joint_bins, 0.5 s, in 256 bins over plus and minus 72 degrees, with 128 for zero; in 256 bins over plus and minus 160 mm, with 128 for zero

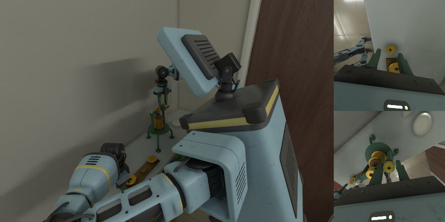R joints 143 28 -107 85 -65 90 65, 537 -152 263, 0 0 -100, -21 -98 0, 36. L joints 101 71 -86 127 -99 86 137, 388 319 54, 0 0 -100, 99 -15 0, 46. Torso joints 426. Base. Camera -58 530 636, 58 -70 -43, -78 -63 -3

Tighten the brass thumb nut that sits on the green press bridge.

120 130 140 128 120 135 26 84 128 128 128 128 128 128 128 107 128 128 128 128
